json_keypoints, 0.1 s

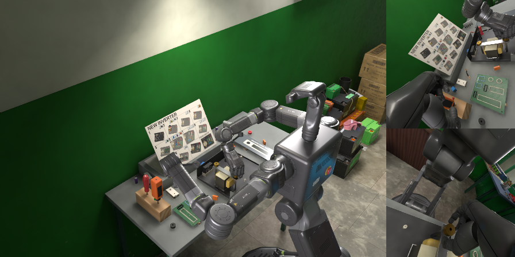R 300 70 120, 0 1 -100, -98 18 0, 19, tips 15 23 124, 15 71 126, 7 43 74, -10 41 66, -22 40 59. L 358 431 273, 0 0 -100, -75 66 0, 20, tips 17 -22 107, 17 -72 108, 6 -43 74, -10 -40 66, -21 -39 59. Base. Camera -526 1189 1375, 58 -57 -57, -70 -71 -1
{"right": {"points": [299.3, 68.1, 240.0, 318.6, 66.3, 120.0, 280.7, 73.1, 120.0], "thumb": [14.9, 23.4, 124.1], "index": [15.0, 70.6, 125.5], "middle": [6.6, 43.3, 74.1], "ring": [-9.8, 40.7, 66.3], "little": [-21.8, 39.6, 59.4]}, "left": {"points": [357.9, 430.5, 393.2, 342.7, 443.9, 273.2, 373.0, 417.4, 273.2], "thumb": [16.7, -22.2, 106.7], "index": [16.7, -71.6, 107.7], "middle": [6.4, -43.3, 73.9], "ring": [-9.8, -40.3, 66.0], "little": [-21.2, -39.1, 59.5]}, "base": [0.0, 0.0, 0.000]}

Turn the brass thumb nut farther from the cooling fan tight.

{"right": {"points": [299.2, 68.0, 240.1, 318.8, 65.0, 120.2, 280.6, 71.8, 120.1], "thumb": [14.1, 23.9, 124.1], "index": [14.9, 70.3, 125.5], "middle": [6.5, 43.5, 73.7], "ring": [-9.8, 40.7, 66.4], "little": [-20.8, 38.6, 59.4]}, "left": {"points": [357.8, 429.9, 393.5, 342.3, 443.5, 273.6, 373.1, 416.6, 273.5], "thumb": [16.9, -21.9, 106.9], "index": [16.4, -71.6, 107.6], "middle": [6.4, -43.9, 73.7], "ring": [-9.9, -40.1, 65.4], "little": [-21.0, -39.0, 59.5]}, "base": [0.0, 0.2, 0.000]}
